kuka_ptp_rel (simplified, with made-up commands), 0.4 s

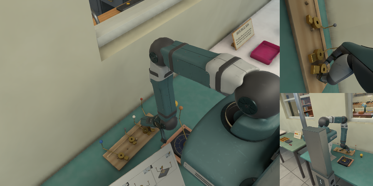R joints 6 95 100 -60 -42, 477 -53 28, 21 -42 -88, 90 44 0, 15, tips 15 24 124, 15 64 126, 6 44 69. Torso joints 953. Base. Camera -6 458 1062, 49 -46 -74, -71 -71 -3

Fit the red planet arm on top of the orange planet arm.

PTP_REL {A1 0.70, A2 -6.06, A3 13.18, A4 -7.08, A5 0.05}
GRIP(0.0)
SET_thumb({thumb_x 0.5, thumb_y 2.9, thumb_z -0.3})
SET_index({index_x 0.4, index_y -1.4, index_z -0.8})
SET_middle({middle_x 0.1, middle_y 0.2, middle_z -4.5})
